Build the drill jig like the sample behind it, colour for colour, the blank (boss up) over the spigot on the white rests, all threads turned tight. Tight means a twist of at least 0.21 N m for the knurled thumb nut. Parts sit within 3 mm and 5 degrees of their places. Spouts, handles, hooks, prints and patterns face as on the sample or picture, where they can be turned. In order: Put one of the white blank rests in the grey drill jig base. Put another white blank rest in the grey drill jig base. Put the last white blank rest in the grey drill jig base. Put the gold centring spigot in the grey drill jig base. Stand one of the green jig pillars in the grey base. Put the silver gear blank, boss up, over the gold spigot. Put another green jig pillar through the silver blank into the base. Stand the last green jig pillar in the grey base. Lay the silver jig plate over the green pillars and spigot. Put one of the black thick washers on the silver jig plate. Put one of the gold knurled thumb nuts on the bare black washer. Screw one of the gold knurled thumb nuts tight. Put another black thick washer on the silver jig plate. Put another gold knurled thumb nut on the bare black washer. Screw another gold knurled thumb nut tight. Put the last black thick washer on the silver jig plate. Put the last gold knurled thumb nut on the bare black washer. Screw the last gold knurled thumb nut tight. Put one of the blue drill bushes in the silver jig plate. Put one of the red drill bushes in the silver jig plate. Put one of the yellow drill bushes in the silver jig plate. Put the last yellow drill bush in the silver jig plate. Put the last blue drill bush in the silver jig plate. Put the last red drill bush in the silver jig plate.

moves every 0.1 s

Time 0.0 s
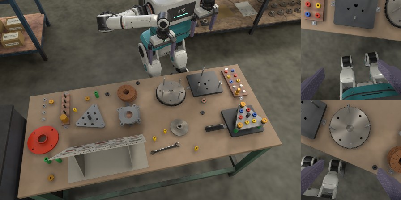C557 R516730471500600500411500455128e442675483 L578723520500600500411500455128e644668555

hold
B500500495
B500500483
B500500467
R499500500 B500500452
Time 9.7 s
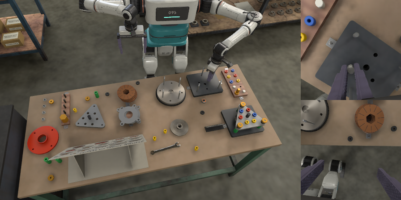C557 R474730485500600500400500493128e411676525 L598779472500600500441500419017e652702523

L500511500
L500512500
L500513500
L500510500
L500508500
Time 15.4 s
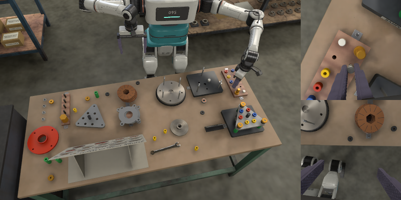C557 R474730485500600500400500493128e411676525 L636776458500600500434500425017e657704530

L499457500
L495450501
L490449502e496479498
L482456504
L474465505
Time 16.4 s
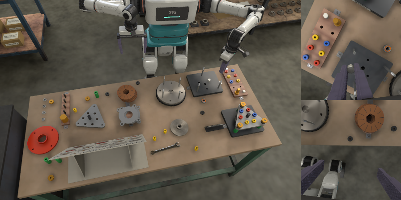C557 R474730485500600500400500493128e411675525 L605747464501600500434500424017e651691524

L448502510e483493483
L453505509
L461512508
L469526506
L477539504
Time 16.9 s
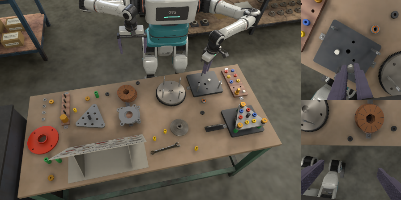C557 R474730485500600500400500493128e411675525 L584756468500600500434500425017e643691515

L486546503
L493546502
L497535501e500512498
L499522500
L500510499
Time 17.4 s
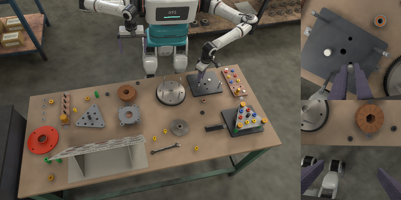C557 R474730485500600500400500493128e411675525 L580774469500600500434500425017e641699512

hold
hold
hold
L500504501
L500508501
L500510501
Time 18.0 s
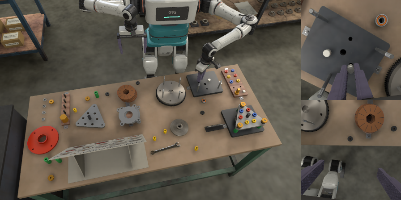C557 R474730485500600500400500493128e411676525 L581776469500600500434500425017e641700512

L500509500
L500510500
L500511500
L500512500
L500513500
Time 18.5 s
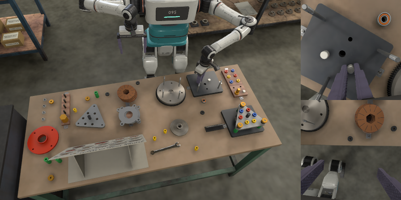C557 R474730485500600500400500493128e411675525 L581781469500600500434500425017e641702512

hold
L500508501
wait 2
L500504501
L500501501500500500510
L500500501500500500509
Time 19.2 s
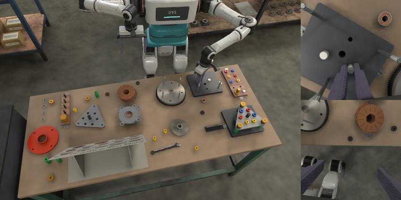C557 R474730485500600500400500493128e411676525 L581782469500600500434500425017e641703512

hold
hold
hold
hold
L500498499
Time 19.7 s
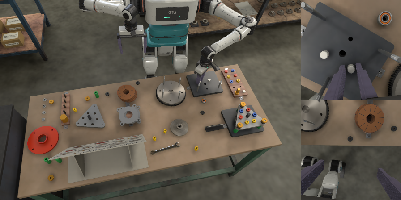C557 R474730485500600500400500493128e411675525 L581782469500600500434500425026e641703512

L500491499
L500481500
L502466500
L504454499
L510450497500499500500
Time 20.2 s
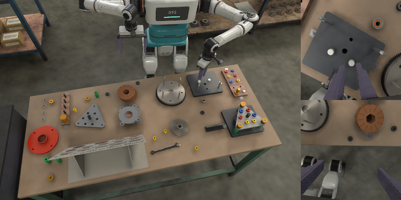C557 R474730485500600500400500493128e411675525 L582765469500600499434499424026e642697513

L517453495501498500503e505478509
L527466492
L536480489500499500500
L545492486
L550498485500499499500
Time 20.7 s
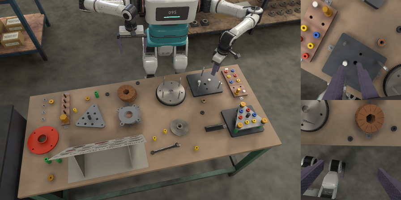C557 R474730485500600500400500493128e411675525 L601751463499600500436499423029e648691520

L552501485500498499500
L553501485
L554500484500499499500
L553500484500499499500
L552501484e502499503
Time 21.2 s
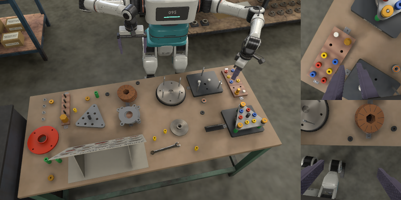C557 R474730485500600500400500493128e411675525 L630752455500600500438500421029e653694525

L551503485500498499500
L543511487
L534524489499499499500
L523537492499499499500
L514544496
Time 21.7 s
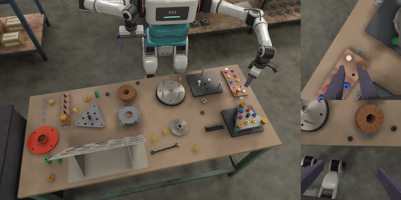C557 R474730485500600500400500493128e411676525 L649764450500600500440500420029e653698524

L507536498500499500500
L502523499499499500500
L499511499
hold
hold
hold
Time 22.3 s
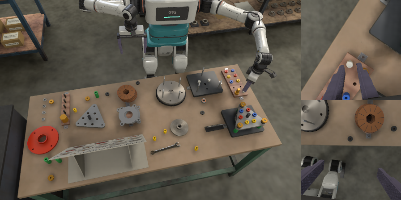C557 R474730485500600500400500493128e411675525 L650773449500600500441500419029e653702524

L501505500
L502511501
L502516501
L501517501
L500515501
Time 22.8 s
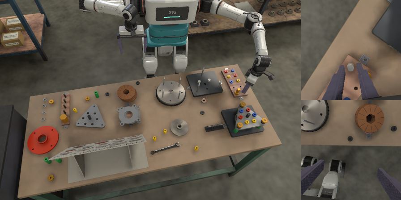C557 R474730485500600500400500493128e411676525 L651779450500600500441500419029e653705525

L500511500
L500506500
hold
hold
L500500500500500500472
hold
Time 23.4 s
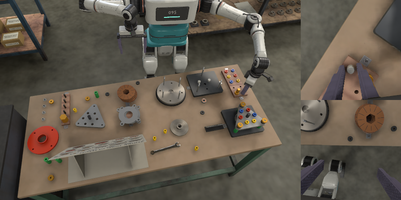C557 R474730485500600500400500493128e411675525 L651782450500600500441500419029e653706525

hold
hold
hold
hold
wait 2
L500491500
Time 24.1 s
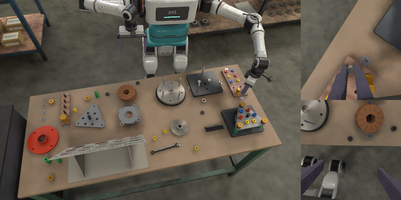C557 R474730485500600500400500493128e411676525 L651782450500600500441500419017e653706524

L500481500
L500467500
L498456501
L494448501e498478500
L490449501e495476496
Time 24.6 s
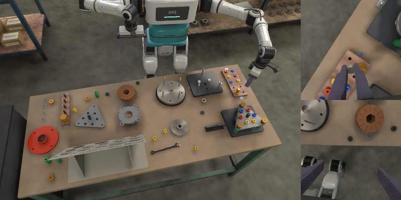C557 R474730485500600500400500493128e411675525 L649760450500600499441499419017e654699525

L481456502
L472466503
L463480504
L455492505
L449499506
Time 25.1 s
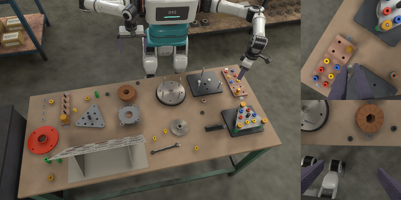C557 R474730485500600500400500493128e411675525 L630747452501600499441500419017e651692524

L447500506
L446500506
L447501506
L451505506
L458511505e487499488
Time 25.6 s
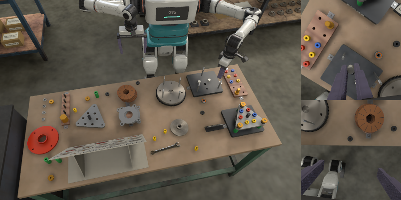C557 R474730485500600500400500493128e411675525 L602749455501600500441500419017e645691517

L468526504e490504490
L476539502
L485547501
L492546501
L497536501
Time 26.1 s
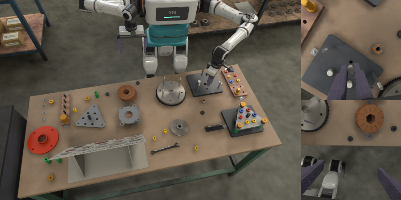C557 R474730485500600500400500493128e411676525 L592771456500600500441500419017e641698512

L499523500
L500511500
hold
hold
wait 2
L501504500
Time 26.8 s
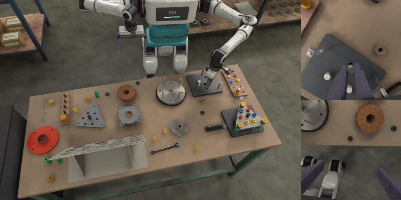C557 R474730485500600500400500493128e411676525 L592775456500600500441500419017e641701512

L501508500
L501510500
L500509500
L499510500
L500511500
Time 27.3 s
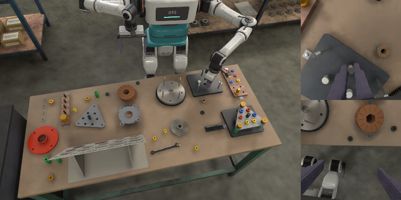C557 R474730485500600500400500493128e411676525 L592780456500600500441500419017e641703512

L500513500
L500513500
L500510500
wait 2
L500504500
L500501500501500500510
